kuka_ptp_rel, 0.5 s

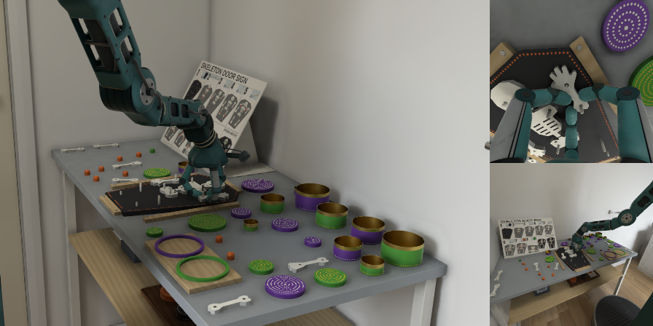R joints -42 23 53 -13 -37 -159, 447 305 11, 0 0 -100, -87 -48 0, 17, tips 0 -9 136, 19 11 137, -17 10 136. Torso joints 788. Base. Camera -103 -1114 593, 40 87 -30, 91 -41 4

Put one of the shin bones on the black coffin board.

PTP_REL {A1 0.57, A2 -2.45, A3 9.54, A4 1.81, A5 -7.09, A6 -2.53}
GRIP(35.1)
SET_thumb({thumb_x 0.0, thumb_y -13.3, thumb_z 1.1})
SET_index({index_x 4.6, index_y 2.4, index_z 0.3})
SET_middle({middle_x -4.8, middle_y 3.3, middle_z 1.0})
